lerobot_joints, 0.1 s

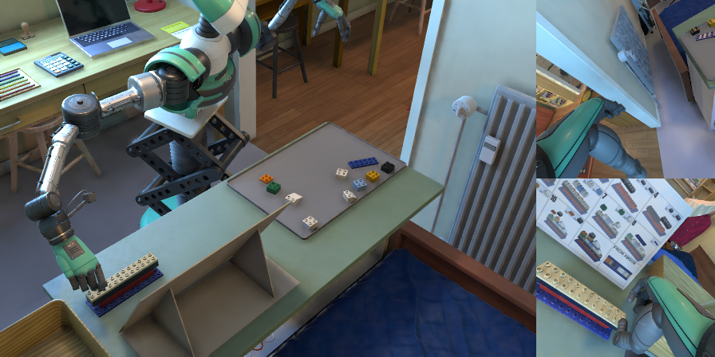R joints 95 121 -92 58 128 -58 -51, 181 -818 81, 4 0 -100, 93 -37 3, 18, tips 17 24 106, 17 69 107, 6 44 73, -10 40 65, -21 39 58. L joints 6 55 56 129 74 -110 10, 362 436 211, 0 0 -100, -100 0 0, 96, tips 15 12 123, 21 -106 124, 4 -106 125, -13 -107 122, -28 -104 102. Torso joints 172. Base. Camera 876 -1442 1115, -29 71 -64, 92 38 1
{"right_j1.pos": 95.2, "right_j2.pos": 120.5, "right_j3.pos": -92.0, "right_j4.pos": 57.6, "right_j5.pos": 127.8, "right_j6.pos": -58.1, "right_j7.pos": -51.5, "right_grip.pos": 18, "right_thumb_x.pos": 17.4, "right_thumb_y.pos": 24.2, "right_thumb_z.pos": 105.9, "right_index_x.pos": 16.9, "right_index_y.pos": 69.5, "right_index_z.pos": 107.5, "right_middle_x.pos": 6.4, "right_middle_y.pos": 43.9, "right_middle_z.pos": 73.2, "right_ring_x.pos": -9.7, "right_ring_y.pos": 40.5, "right_ring_z.pos": 64.5, "right_little_x.pos": -21.2, "right_little_y.pos": 38.8, "right_little_z.pos": 58.3, "left_j1.pos": 6.2, "left_j2.pos": 55.2, "left_j3.pos": 55.6, "left_j4.pos": 129.3, "left_j5.pos": 74.4, "left_j6.pos": -110.2, "left_j7.pos": 9.5, "left_grip.pos": 100, "left_thumb_x.pos": 15.0, "left_thumb_y.pos": 12.0, "left_thumb_z.pos": 123.1, "left_index_x.pos": 21.1, "left_index_y.pos": -105.7, "left_index_z.pos": 124.2, "left_middle_x.pos": 4.0, "left_middle_y.pos": -106.2, "left_middle_z.pos": 125.3, "left_ring_x.pos": -12.5, "left_ring_y.pos": -106.9, "left_ring_z.pos": 121.5, "left_little_x.pos": -28.1, "left_little_y.pos": -104.4, "left_little_z.pos": 102.2, "t1.pos": 172.2, "forward.pos": 0.0, "left.pos": 0.0, "turn_left.pos": 0.0}

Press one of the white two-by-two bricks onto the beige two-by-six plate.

{"right_j1.pos": 95.3, "right_j2.pos": 120.5, "right_j3.pos": -92.1, "right_j4.pos": 57.6, "right_j5.pos": 127.8, "right_j6.pos": -58.1, "right_j7.pos": -51.5, "right_grip.pos": 18, "right_thumb_x.pos": 17.4, "right_thumb_y.pos": 23.1, "right_thumb_z.pos": 107.9, "right_index_x.pos": 16.8, "right_index_y.pos": 71.5, "right_index_z.pos": 110.5, "right_middle_x.pos": 6.4, "right_middle_y.pos": 43.3, "right_middle_z.pos": 76.1, "right_ring_x.pos": -9.7, "right_ring_y.pos": 40.2, "right_ring_z.pos": 65.8, "right_little_x.pos": -20.9, "right_little_y.pos": 38.8, "right_little_z.pos": 58.4, "left_j1.pos": 6.2, "left_j2.pos": 55.2, "left_j3.pos": 55.6, "left_j4.pos": 129.3, "left_j5.pos": 74.4, "left_j6.pos": -110.2, "left_j7.pos": 9.5, "left_grip.pos": 100, "left_thumb_x.pos": 15.0, "left_thumb_y.pos": 12.0, "left_thumb_z.pos": 123.1, "left_index_x.pos": 21.1, "left_index_y.pos": -105.7, "left_index_z.pos": 124.2, "left_middle_x.pos": 4.0, "left_middle_y.pos": -106.2, "left_middle_z.pos": 125.3, "left_ring_x.pos": -12.5, "left_ring_y.pos": -106.9, "left_ring_z.pos": 121.5, "left_little_x.pos": -28.1, "left_little_y.pos": -104.4, "left_little_z.pos": 102.2, "t1.pos": 172.2, "forward.pos": 0.0, "left.pos": 0.2, "turn_left.pos": 0.0}
